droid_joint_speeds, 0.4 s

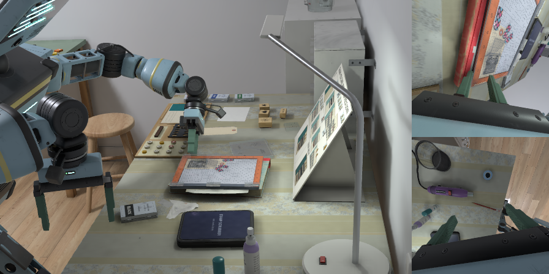R joints 141 66 -94 114 -76 102 -61, 437 -337 254, -2 -2 -100, -94 -35 2, 110. L joints 105 70 -93 82 132 -68 -2, 498 384 56, 1 -67 -75, 2 -75 67, 34. Torso joints 372. Base. Camera 875 -1213 808, -19 90 -40, 98 17 -7

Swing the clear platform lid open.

[0.00, 0.00, 0.00, 0.00, 0.00, 0.00, 0.00, 0.00, 0.07, 0.04, 0.04, 0.07, -0.03, -0.06, 0.10, 0.69, 0.000, 0.000, 0.000, 0.000]
